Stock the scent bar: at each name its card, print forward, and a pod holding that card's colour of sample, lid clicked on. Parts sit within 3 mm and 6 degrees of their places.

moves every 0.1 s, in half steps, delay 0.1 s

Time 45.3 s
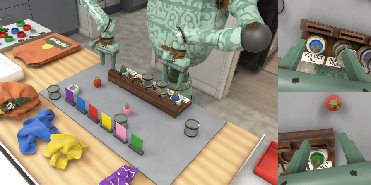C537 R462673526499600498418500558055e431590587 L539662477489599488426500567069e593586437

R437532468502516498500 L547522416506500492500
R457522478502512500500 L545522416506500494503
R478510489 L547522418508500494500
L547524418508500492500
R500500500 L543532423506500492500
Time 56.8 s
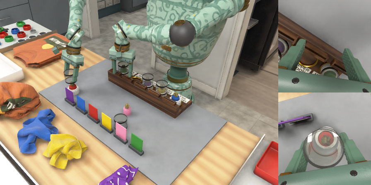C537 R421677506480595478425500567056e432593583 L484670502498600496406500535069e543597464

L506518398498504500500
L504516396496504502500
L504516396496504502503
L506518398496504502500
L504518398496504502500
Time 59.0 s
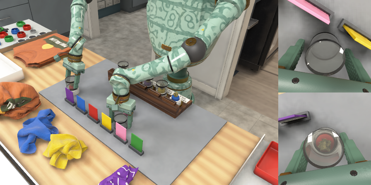C537 R421687506480596478425500567056e434599581 L484694448496600491409501543072e553611462

R500526500
R500530500 L500494500500502500500
L502468500502508500500
R498526502 L508440502502514498500
R500506502 L532432511500520498500
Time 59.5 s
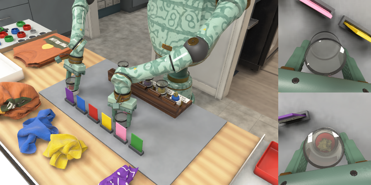C537 R421689506479595477426500567056e435600580 L485689449495599491411500546056e556608457

R500480502502502498500 L559436522500526500490e572456433
R508440502502506500500 L581450533502528498500
R524410507500510500500 L593462541502528498500
R548416514500512500500 L596470545502528498500
R571438519500512500500 L594476549502528498500
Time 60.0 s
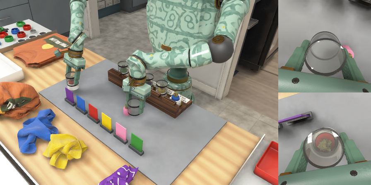C537 R424676506479595479429500571056e432591584 L504675457493599492425500566055e578599442

R587460519500512500500 L592480551500528498500
R595474521502512500500 L590482553500528498500
R599480524502512500500 L590482557502528498500
R599480524500512500500 L590482557502528498500
R599480522500514500500 L588486557500528498500
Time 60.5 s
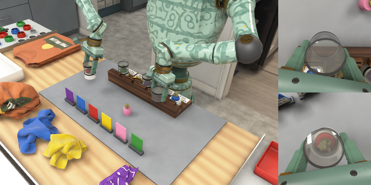C537 R446667511476595481437499578056e432589583 L526670469491599494443500582055e593597439

R597482522500514500500 L584492555500526498500
R597482524500512500500 L565504540500522498500
R597482524502512500500 L541514527502516498500
R597482522502512498500e523486423 L519512515
R597484522500512498500e531470409
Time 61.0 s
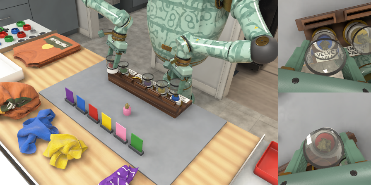C537 R476662518474595485448500586056e436588566 L545670481491600496463500593055e605598439

R593498521500512500500e544476402
R589518521500512500500e556494402
R562550514500512500500e549522430
R532576507500512500500
R510572502500510498500
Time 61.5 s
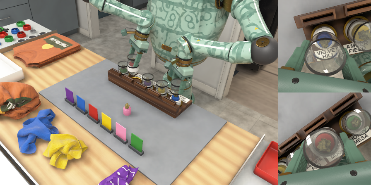C537 R497668522472595488458500591056e448590545 L546670481491600497463500593055e605598439

R502550502500506498500
R500524502
hold
hold
hold
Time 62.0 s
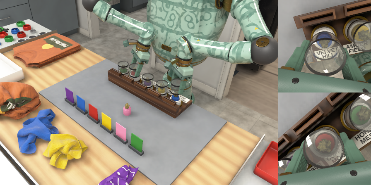C537 R498677523473596489462500592056e449595546 L546670482491600497463500593055e605598439

hold
hold
L502514500
L502528498
L502536498
L502540500
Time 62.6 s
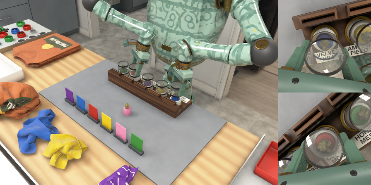C537 R498677523473596489462500592056e449595546 L546676481491600497463500593055e606601440

L500534502
L500526500
L502522500
L502522500
R502500500 L502524500
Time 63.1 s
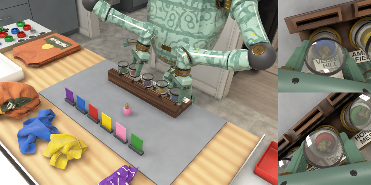C537 R498677523473596489462500592056e449595546 L546682481491600497463500593056e606605441

L500532498
L502534498500500498500
L502526498
L504504500
L504484500
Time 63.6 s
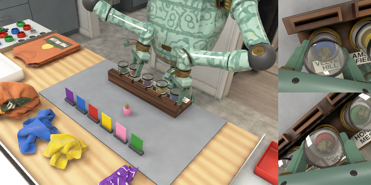C537 R498678523473596489462500592056e449595546 L546684482490599496463500593056e606606441

L504468500
L504462502
L502476502
hold
L500498500
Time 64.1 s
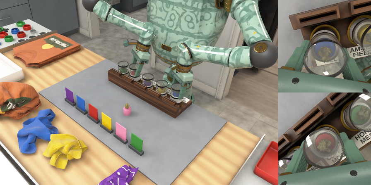C537 R498677523473596489462500592056e449595546 L546678482491600496463500593055e606603440

hold
hold
hold
R500504500 L498508502
R502512500 L494518502
R502518500 L496522500
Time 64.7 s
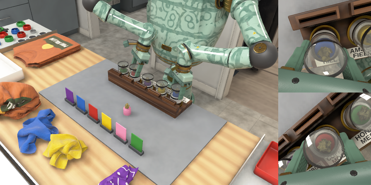C537 R498679523473596489462500592056e449596546 L546680482491600496463500593055e606604441

R502520500 L500522500
R502518500 L502518500
R500512500500500500511 L502512502500500500511
hold
hold
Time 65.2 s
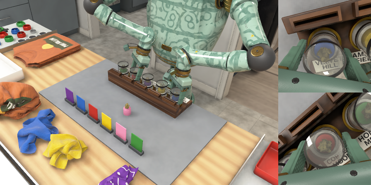C537 R498683523473596489462500592067e450599546 L546684482491600496463500593066e605606441

hold
L500500500
hold
R500496500 L500494500
R500470500500496500500 L500466500500496500500
R502438500500492498500 L500434500500492500500e497460486
R500416500502490498500 L500414502502490498500
R492410494502490498500 L500402502502490498500
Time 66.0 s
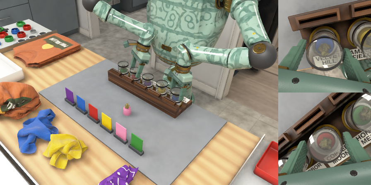C537 R498673522474596488458500591067e448590546 L546674481491600496459500591066e605599439

R473426475502488496500 L502398500502488498500
R452448456504488496500 L504400494502488498500
R436480442504488498500 L513412474502488496500
R430504433502486498500 L528426449502488496500
R428516433500486496500 L541452427502488498500
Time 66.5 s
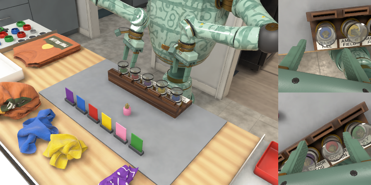C537 R488660514477597488449499586067e442579552 L547650479493600496451500587066e608585436

R428518435500488496503 L545476414502488498503
R428520437502488498500 L547488410502486496500
R426520435502488498500 L547490408502486496500
R426522437500488496500 L547492410502488498500
R428524437500486496500 L549492410500488498500
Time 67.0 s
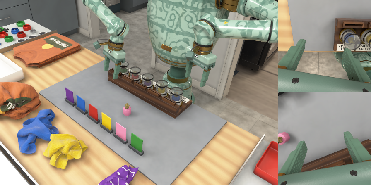C537 R468665496482598488439499579070e440580556 L559643456496600498440499580069e632579443

R428524439500486498500 L549492410500488498500
R428524439500486498500 L547492410500488498500
R428526439502488498500 L547496410500488496500
R432526444502488498500 L545504412500488496500
R446520456500490498500 L539534427500488498500
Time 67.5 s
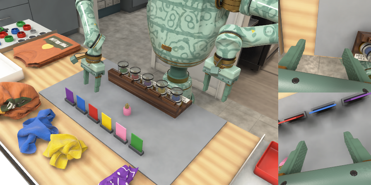C537 R446673478487598488429499570070e445588548 L573641428498600499431499572069e644579449

R463514471498494498500 L530560447500488498500
R483508485 L517560473500490498500
L504548492500494498500
L498526502
L500508502
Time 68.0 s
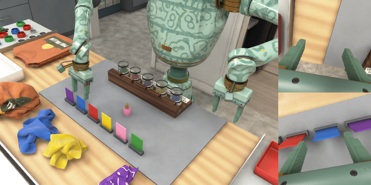C537 R439675472489598487426500567070e448591545 L578654418500600501425499567069e643582448

hold
L500500502
hold
hold
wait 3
R498524502502498500500
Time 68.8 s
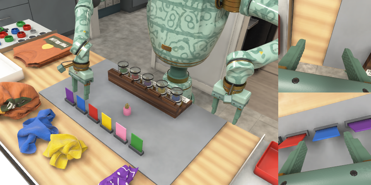C537 R439675472488598487426500567070e448591545 L578655419500600500425500566069e642582448

R496550502502496500500
R496558500
R494550496
R496536496 L500498502
R498520498
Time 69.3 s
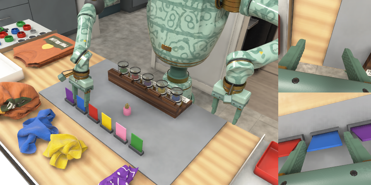C537 R438688472489599488425500566070e454600542 L578655419500600500425500566069e642582448

R498508500
hold
L500500500
R502498500500500500483
hold
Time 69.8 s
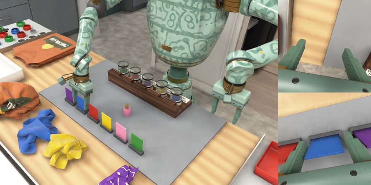C537 R437690472489599488425500566070e454601542 L578655419500600500425500566069e642582448

hold
hold
R500496500
R502474502500500500495
R504450504
R510430504
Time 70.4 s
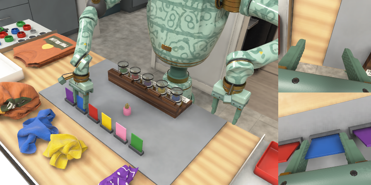C537 R438687472488599488425500566056e453600542 L578655419500600500425500566069e642582448

R524420503502500500500
R554436502e486458505
R584458501502500498500
R600478500502500498500
R604492500502500498500
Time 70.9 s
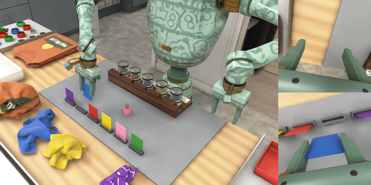C537 R452670472489599488425499566056e449587544 L578655419500600500425500566069e642582448

R606498500502500498500
R606498500502500498500
R606498500502500498500
R604498500502500498500
R604498500502500498500
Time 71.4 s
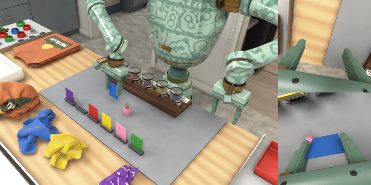C537 R481669471490599490425499566056e457586535 L578655419500600500425500566069e642582448

R604498500502500498500
R604498500502500498500
R604498500
R604498502502500498500e557514468
R604498500
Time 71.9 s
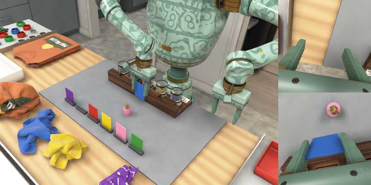C537 R510669471491599492425499566056e472587525 L578655419500600500425500566069e642582448

R604496500500500498500
R600496500500500498500
R578498501
R554498500500500498500
R526498501
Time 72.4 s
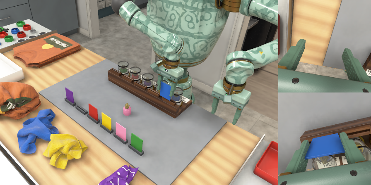C537 R535668471493599493425499566056e488589519 L578655419500600500425500566069e642582448

hold
R500500500
hold
hold
R498500498
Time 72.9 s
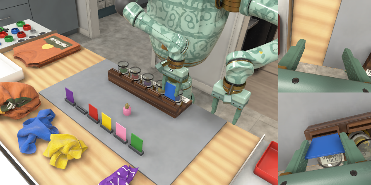C537 R537668470493600493425500566056e488589518 L578655419500600500425500566069e642582448

R498502496
R498504496
R500506500
R500512502
R500518502500498500500
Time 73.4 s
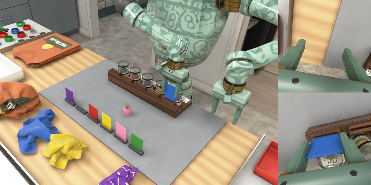C537 R537669470493600493425500567056e489590518 L578655419500600500425500566069e642582448

R500522500500492500500
R500522498500484500500
R500512500500488500500
R498504500500492500510
hold
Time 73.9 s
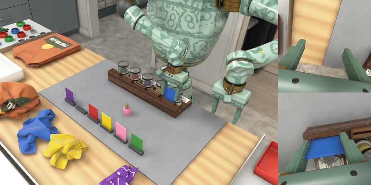C537 R537674470494600492421500561056e490593519 L578655419500600500425500566069e642582448

hold
hold
R502494502 L500498502
R500472502
R500450502
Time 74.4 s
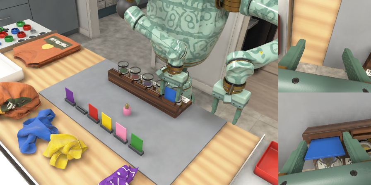C537 R537674470494600492420500560066e490593519 L578655419500600500425500566069e642582448

R500438502
R496436500e486464499
R466454497500500502500e470474507
R434476492498502502500
R410498487496504504500
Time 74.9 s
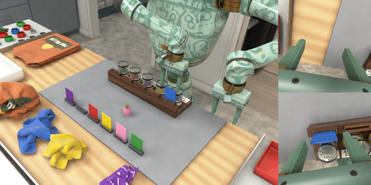C537 R532659469493599492420499560066e482583520 L578655419500600500425499566069e642582448

R400516486496504504500
R398522486494502504500
R398524486494502504503
R398524486496504504500
R396524486496504504500
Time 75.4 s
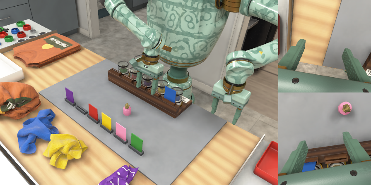C537 R508663465490599488421500562069e470584525 L578655419500600500425499566069e642582448

R400522486494504506500
R400522486494504506500
R398522486494504504500
R398522488494504504500
R400522488494504504500
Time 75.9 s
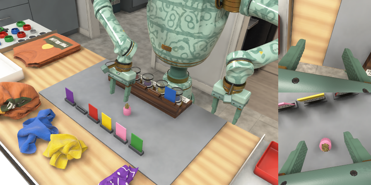C537 R476670461485597483424500565069e459588533 L578655419500600500425499566069e642582448

R404520487496504504500
R424516489496502504500
R448510492
R474506497498500502500
hold
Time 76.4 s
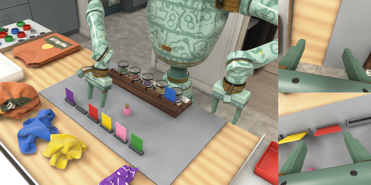C537 R456675459482596481425500566069e458592535 L578655419500600500425500566069e642582448

R500498500
hold
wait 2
R502498500
hold
hold
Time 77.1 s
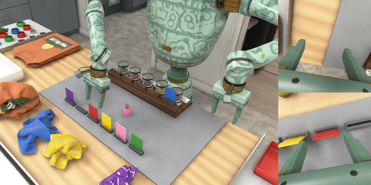C537 R456675459482596480425500567069e458592535 L578655419500600500425500566069e642582448

hold
R496524502 L470508499498500502500
R492548500 L438516498496500502500
R490558494 L416520497496500502500e433508466
R490552490 L406522497496500504500e427508467
R494536494 L404524499494500506500e423512471
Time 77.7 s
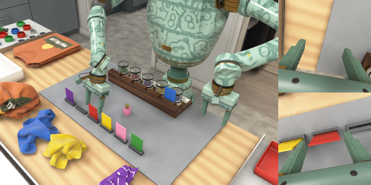C537 R454685458482596481425500567069e464601533 L564658418498600498425500566069e629584442

R498520498498500500483 L406526501494500506500
L404524499494500504500
L402522496494502504500
R500500500 L402524496494502506500
R500496500 L404524497494500506500
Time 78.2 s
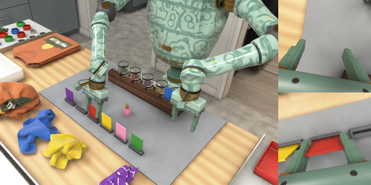C537 R453689457482596480425500567056e466603533 L540665418495600494426500567069e611588437

R500476502500500500496 L406524499496500506500
R502450504 L404524499496500506500
R508426512e455450518 L404524499494502504500
R515420525502500498500 L410522497494502504500
R530434549 L430516497494500504500
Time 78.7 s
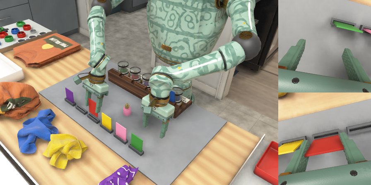C537 R455677459482596480425500567056e457593536 L511673417491599490426500567069e581596440

R547458574504500498500 L454510498496500504500
R557478588 L478504501
R559492592504502498500
R559496592504502496500
R559498592504500496500e477494531
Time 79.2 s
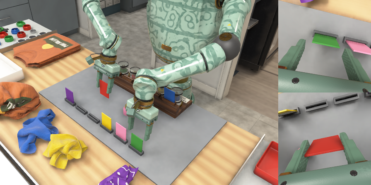C537 R466669477483597481426500567056e447584546 L502675417489599488426500567069e575598443

R559498592504500498500e479500531
R559498594504500498500e485498523
R559498592504500498500
R555498586504500498500
R546498570
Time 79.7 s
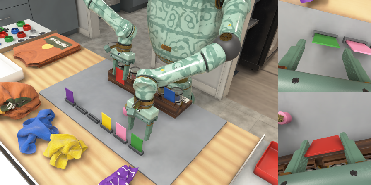C537 R482668501485598483426500567056e441582553 L502675417489599488426500567069e575598443

R530498549502502498500 L500500500
R517500527
hold
hold
hold
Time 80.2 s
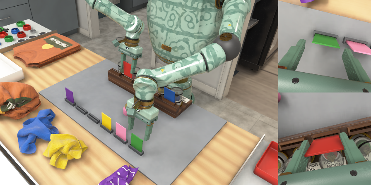C537 R490668512486598485426500567056e441583554 L502675417489599488426500567069e575598443

R500504500 L496522500
R500508500502500500500 L492548500500498500500
R498514500 L492556498
R498518500500498500500 L496550496
R502522500498490500500 L498534496500500500500
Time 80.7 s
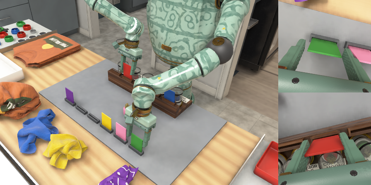C537 R489670512487598486426500567056e441584554 L501685416489599488425500567069e571603446

R502522500500484500505 L498518498500500500483
R500512500500486500500
R500502500500492500510
hold
hold
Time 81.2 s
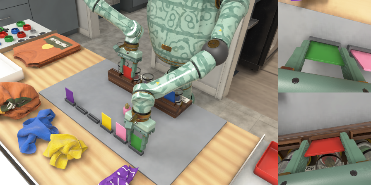C537 R489673512488598484421500561066e441586554 L500688416489599488426500567056e568606448

L500500500500500500495
L500496500
L502476502
R500494500 L502448502e519464479
R502472502 L502426504e521452475
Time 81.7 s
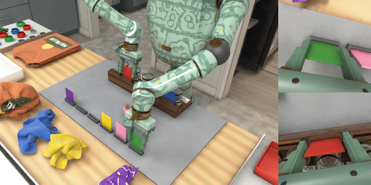C537 R489673512488598484420500560066e441586554 L501685416489599488426500567056e569605447

R502450502 L502412506e519450475
R502436502 L495408522
R496432504 L490416546502500498500
R467446523502500498500 L481446573
R438464542504502496500 L477478593502500498500
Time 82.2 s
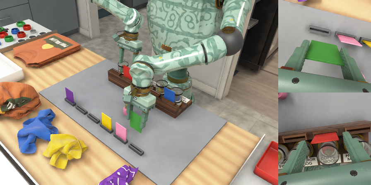C537 R487658514488598485420500560066e438574560 L499662425490599488426500567056e574590441

R420482555506502494500 L472498605
R412492559506502494500 L472502607502500498500
R410498561506504496500 L474506605
R410498561506504496503 L474506603
R408498559506504496500 L474506605502502500500
